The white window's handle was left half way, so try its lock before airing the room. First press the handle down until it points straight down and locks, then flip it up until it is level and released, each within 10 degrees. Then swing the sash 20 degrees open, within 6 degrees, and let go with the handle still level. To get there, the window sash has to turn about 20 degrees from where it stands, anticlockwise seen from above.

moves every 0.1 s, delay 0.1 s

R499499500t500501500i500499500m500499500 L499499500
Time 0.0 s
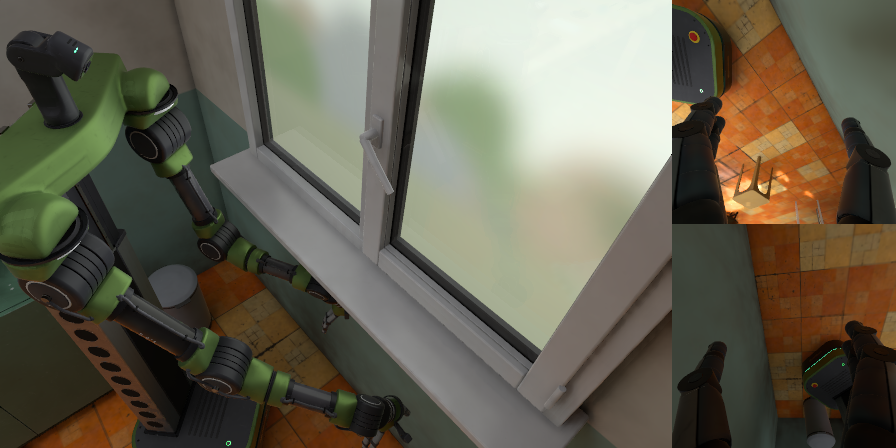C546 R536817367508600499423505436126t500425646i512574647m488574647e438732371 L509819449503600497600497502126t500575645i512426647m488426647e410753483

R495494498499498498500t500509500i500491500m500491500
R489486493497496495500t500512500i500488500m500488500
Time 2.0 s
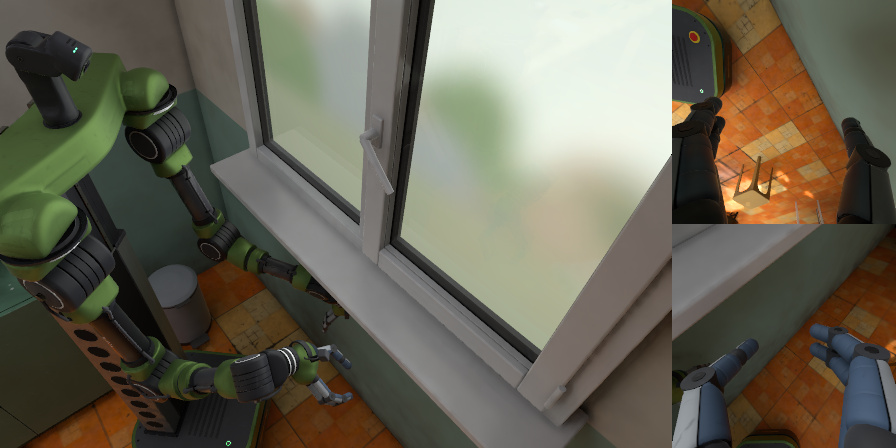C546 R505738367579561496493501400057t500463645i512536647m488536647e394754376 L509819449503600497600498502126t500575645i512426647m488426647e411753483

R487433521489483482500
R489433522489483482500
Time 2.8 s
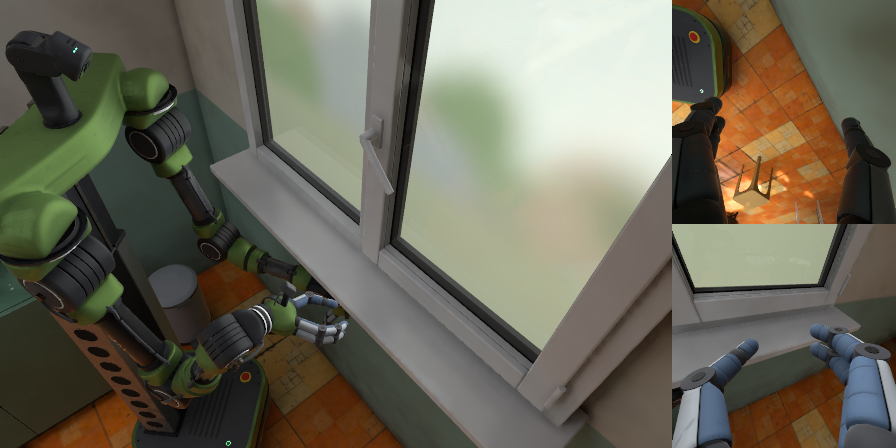C546 R500695382594528519526475407057t500462645i512536647m488536647e408750371 L509819449503600497600497502126t500575645i512426647m488426647e411753483

R500436531490482482500
R502437533490482482500
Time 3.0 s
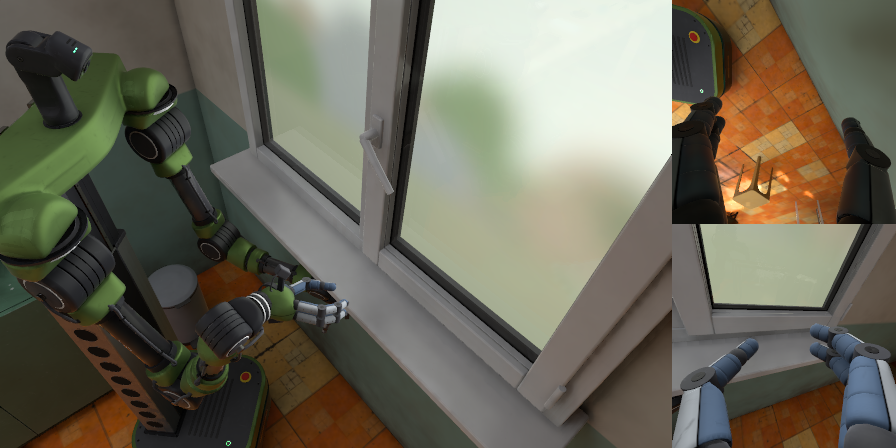C546 R500685387595520526531467411057t500462645i512536647m488536647e415747369 L509819449503600497600497502126t500575645i512426647m488426647e411753483

R505438534490482482500
R507439536490483481500
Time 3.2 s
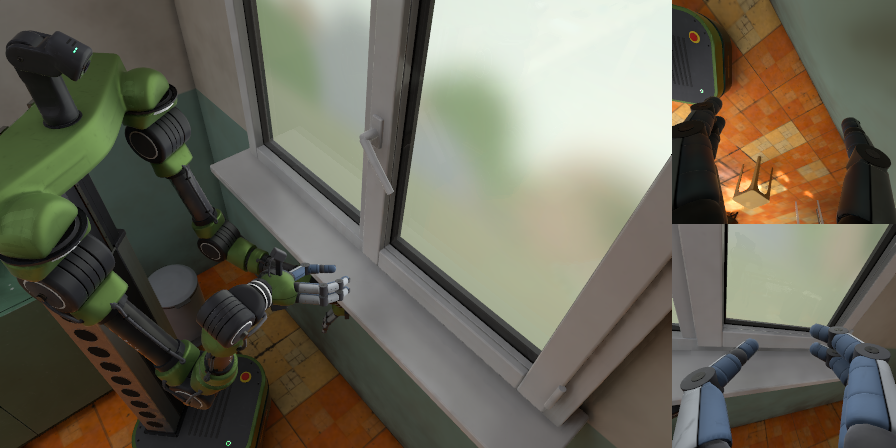C546 R501675392593512534536459416057t500462645i512536647m488536647e423742368 L509819449503600497600497502126t500575645i512426647m488426647e411753483

R511441538490483481500
R515444540490483481500
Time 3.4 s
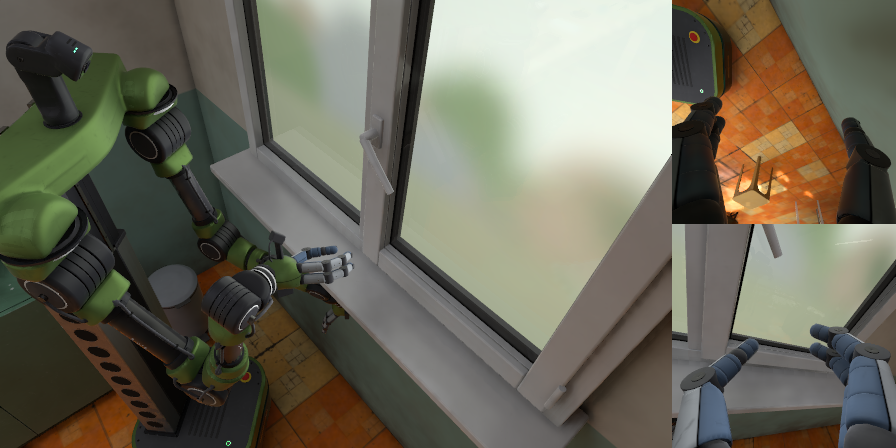C546 R502666398590505543539451422057t500462645i512536647m488536647e431737367 L509819449503600497600497502126t500575645i512426647m488426647e411753483

R520450541490483482500
R524458541491484484500
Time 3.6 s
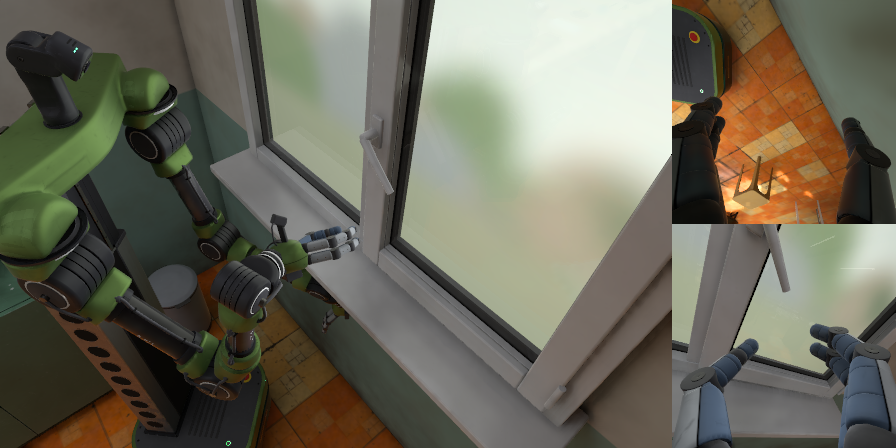C546 R505657404586499551541442429057t500462645i512536647m488536647e438731368 L509819449503600498600497502126t500575645i512426647m488426647e411753483

R525469536492487486500
R523479530494489488500
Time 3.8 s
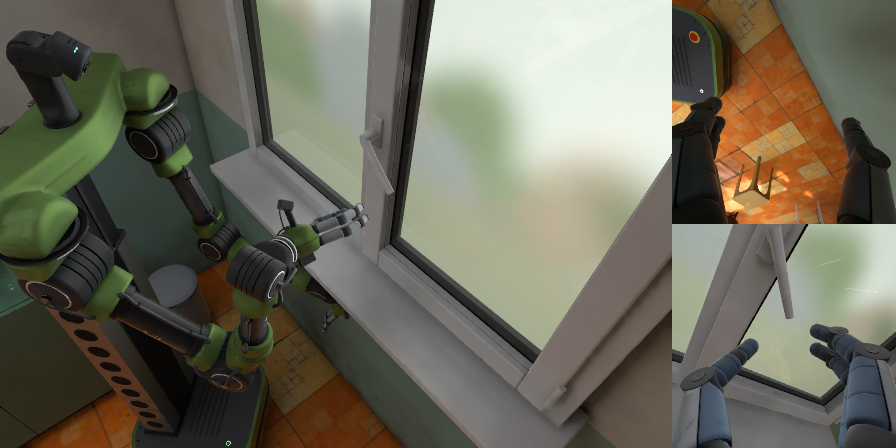C546 R509650410581494558542435436057t500462645i512536647m488536647e445726370 L509819449503600497600497502126t500575645i512426647m488426647e411753483

R517488521496493492500
hold
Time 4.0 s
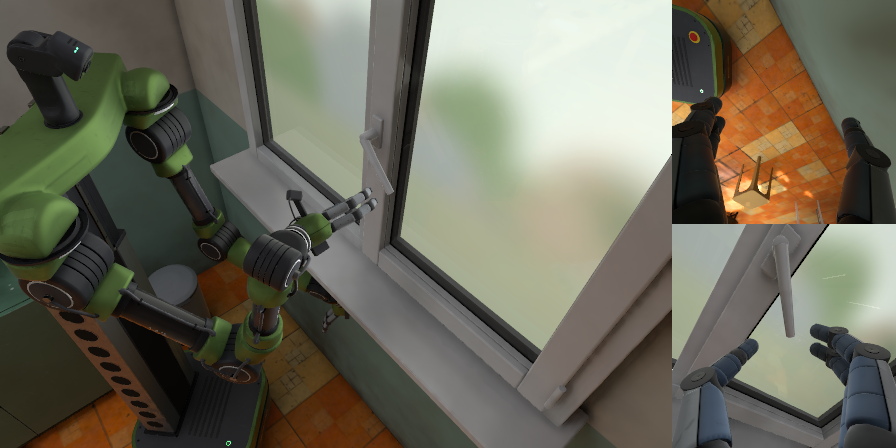C546 R513647415577491563541431441057t500462645i512536647m488536647e449722373 L509819449503600497600497502126t500575645i512426647m488426647e411753483

hold
hold
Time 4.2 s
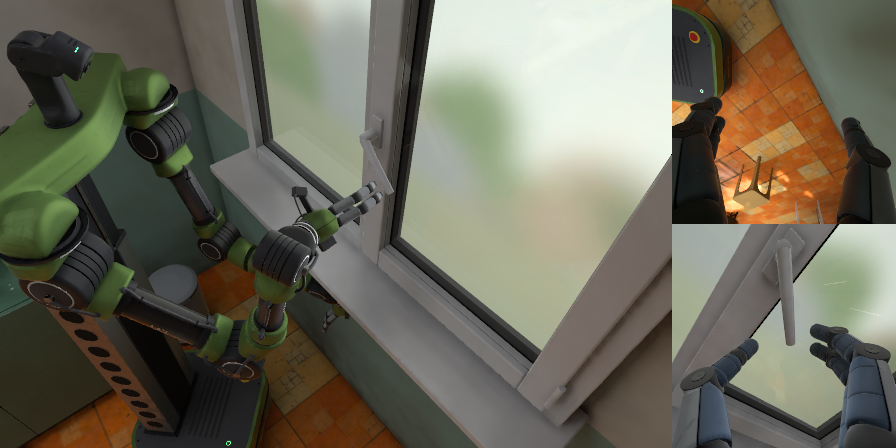C546 R514646417576491565541429442057t500462645i512536647m488536647e450720374 L509819449503600497600497502126t500575645i512426647m488426647e411753483

hold
hold
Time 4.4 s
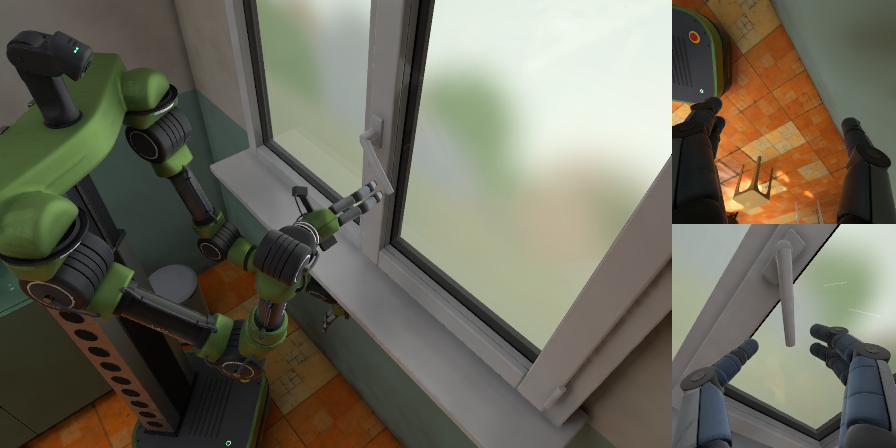C546 R514646417576490565541429442057t500462645i512536647m488536647e450720374 L509819449503600497600497502126t500575645i512426647m488426647e410753483

hold
hold
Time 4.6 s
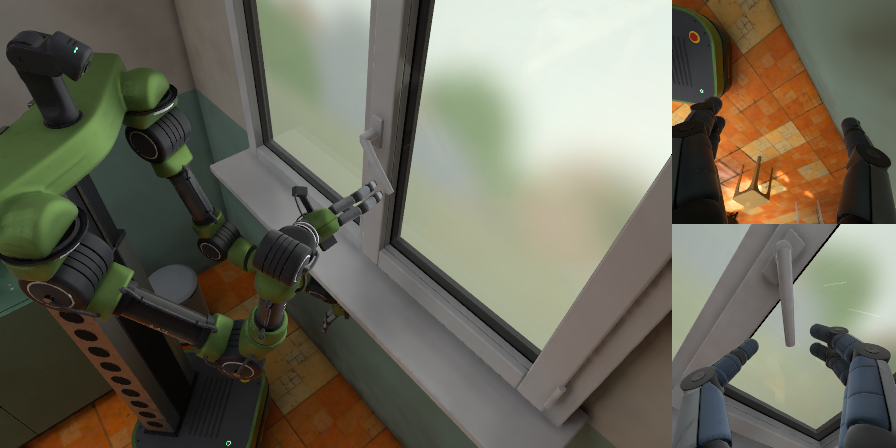C546 R514646417576490565540429442057t500462645i512536647m488536647e450720374 L509819449503600497600497502126t500575645i512426647m488426647e410753483

R498499501
R497499501
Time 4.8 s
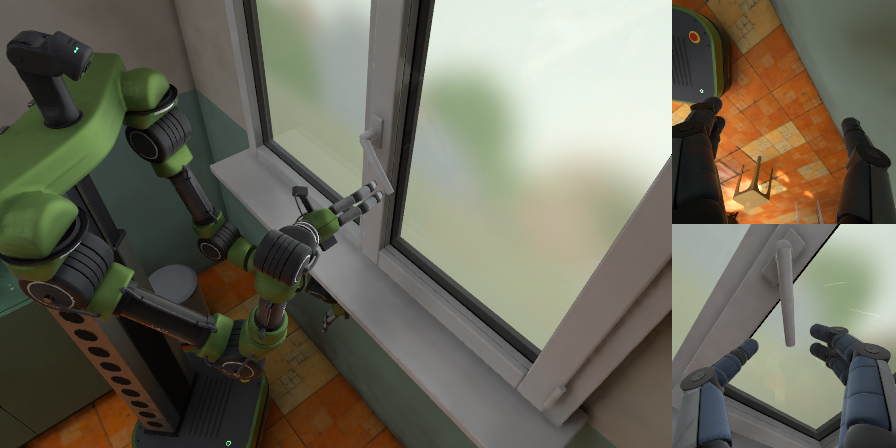C546 R514646417576490565541429442057t500462645i512536647m488536647e450720374 L509819449503600497600497502126t500575645i512426647m488426647e411753483

hold
hold
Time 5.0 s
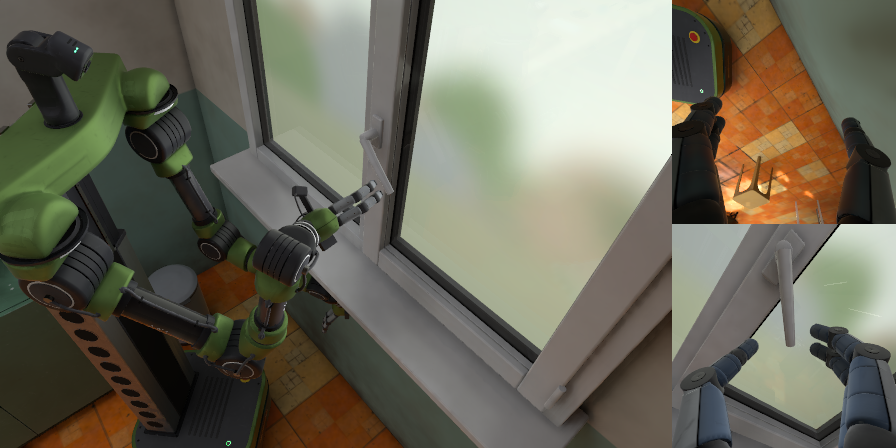C546 R514646417576490565540429442057t500462645i512536647m488536647e450720374 L509819449503600497600497502126t500575645i512426647m488426647e411753483

hold
R500499501
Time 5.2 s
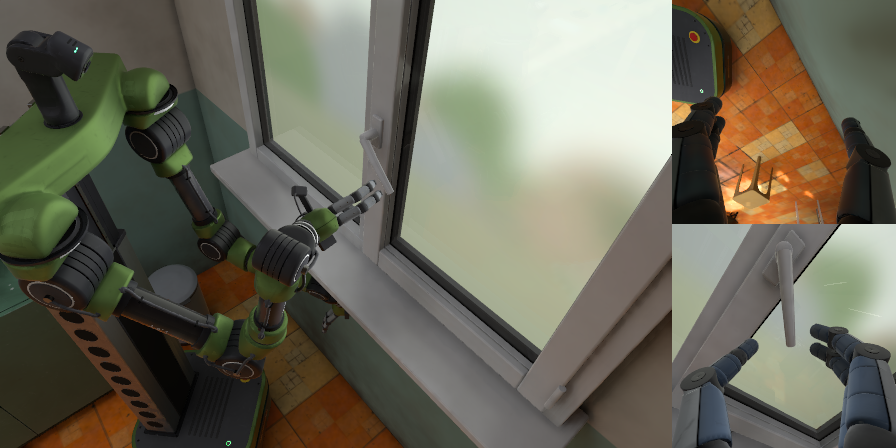C546 R514646417576490565540429442057t500462645i512536647m488536647e450720374 L509819449503600497600497502126t500575645i512426647m488426647e411753483

R506499506
R513498513
